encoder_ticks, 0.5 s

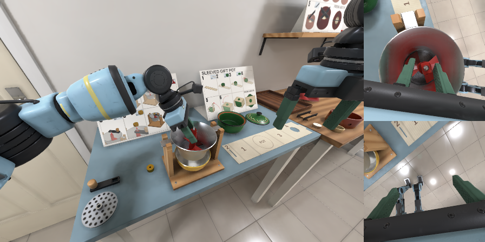R joints 148 53 -83 102 -68 113 -125, 462 -285 263, 0 0 -100, 0 -100 0, 110. L joints 128 18 -82 82 110 -74 -32, 547 -37 155, -5 -50 -86, -99 10 0, 38. Torso joints 328. Head 0 34. Camera 228 0 427, 83 0 -56, 0 -100 0
3730,2646,1107,3211,1278,3331,628,110,3503,2255,1117,2983,3294,1203,1687,38,328,2049,2436

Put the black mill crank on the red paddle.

3730,2645,1107,3210,1279,3332,628,110,3539,2311,1172,2977,3370,1067,1544,48,328,2050,2435
